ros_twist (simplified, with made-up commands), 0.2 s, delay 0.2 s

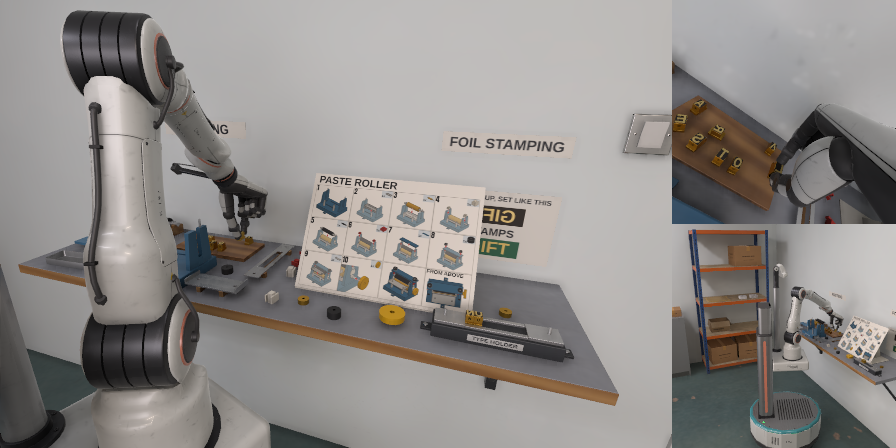R 524 370 80, 5 2 -100, 95 32 5, 5, tips 21 47 176, 23 81 178, 10 64 89, -15 60 80, -31 60 72. Base. Camera -118 -447 452, 76 56 -33, 60 -80 2

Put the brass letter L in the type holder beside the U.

twist: {linear: {x: -0.057, y: -0.236, z: 0.119}, angular: {x: -0.03, y: 0.07, z: -0.04}}
gripper: {position: 0.000}
thumb: {thumb_x: 0.000, thumb_y: 0.000, thumb_z: 0.000}
index: {index_x: 0.000, index_y: 0.000, index_z: 0.000}
middle: {middle_x: 0.000, middle_y: 0.000, middle_z: 0.000}
ring: {ring_x: 0.000, ring_y: 0.000, ring_z: 0.000}
little: {little_x: 0.000, little_y: 0.000, little_z: 0.000}
cmd_vel: {linear: {x: 0.000, y: 0.000}, angular: {z: 0.00}}
